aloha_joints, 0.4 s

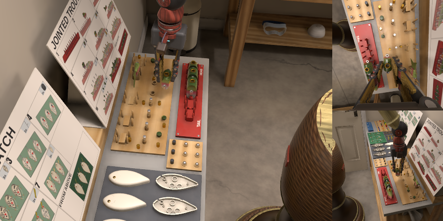R joints 13 24 30 90 0 35 73, 601 -126 114, 2 0 -100, 100 7 2, 27. Torso joints 329. Base. Camera 397 633 852, 17 -63 -76, -96 -28 2
[0.220, 0.412, 0.531, 1.565, 0.003, 0.608, 1.273, 0.21, 0.329, 0.000, 0.000, 0.000]

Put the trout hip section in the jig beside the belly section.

[0.226, 0.259, 0.591, 1.748, -0.002, 0.533, 1.173, 0.12, 0.329, 0.000, 0.000, 0.000]
